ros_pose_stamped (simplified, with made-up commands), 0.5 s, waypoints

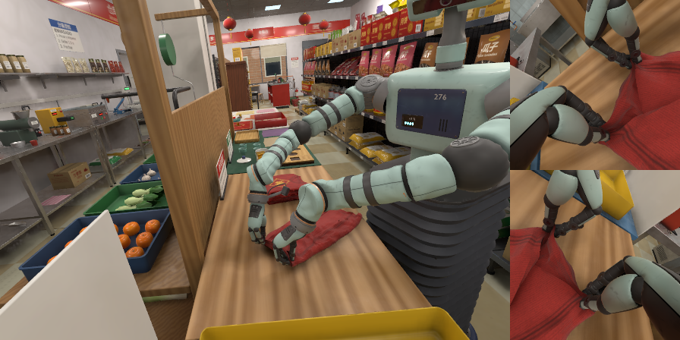R 609 -109 856, -14 -4 -99, 78 61 -13, 0, tips 14 32 106, 20 44 106, 5 41 107. L 581 0 856, -14 -3 -99, -97 22 13, 0, tips 12 -31 106, 17 -43 106, 4 -43 106. Base. Camera 832 457 1333, -34 -86 -37, -91 41 -10
right_pose: {position: {x: 0.6095, y: -0.1088, z: 0.8557}, orientation: {x: -0.439, y: -0.896, z: 0.047, w: 0.053}}
right_gripper: {position: 0.0000}
right_thumb: {thumb_x: 0.0141, thumb_y: 0.0325, thumb_z: 0.1057}
right_index: {index_x: 0.0196, index_y: 0.0435, index_z: 0.1059}
right_middle: {middle_x: 0.0052, middle_y: 0.0410, middle_z: 0.1067}
left_pose: {position: {x: 0.5811, y: 0.0003, z: 0.8558}, orientation: {x: 0.626, y: -0.777, z: -0.031, w: 0.064}}
left_gripper: {position: 0.0000}
left_thumb: {thumb_x: 0.0122, thumb_y: -0.0307, thumb_z: 0.1059}
left_index: {index_x: 0.0172, index_y: -0.0430, index_z: 0.1057}
left_middle: {middle_x: 0.0044, middle_y: -0.0433, middle_z: 0.1061}
base: {forward: 0.0000, left: 0.0000, turn_left: 0.000}

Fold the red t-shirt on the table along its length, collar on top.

right_pose: {position: {x: 0.6000, y: -0.1126, z: 0.8843}, orientation: {x: -0.440, y: -0.898, z: 0.014, w: 0.016}}
right_thumb: {thumb_x: 0.0156, thumb_y: 0.0597, thumb_z: 0.0937}
right_index: {index_x: 0.0160, index_y: 0.0286, index_z: 0.0985}
right_middle: {middle_x: 0.0042, middle_y: 0.0312, middle_z: 0.1010}
left_pose: {position: {x: 0.5714, y: -0.0039, z: 0.8848}, orientation: {x: 0.627, y: -0.779, z: -0.010, w: 0.020}}
left_thumb: {thumb_x: 0.0150, thumb_y: -0.0588, thumb_z: 0.0939}
left_index: {index_x: 0.0162, index_y: -0.0263, index_z: 0.0975}
left_middle: {middle_x: 0.0044, middle_y: -0.0354, middle_z: 0.1016}
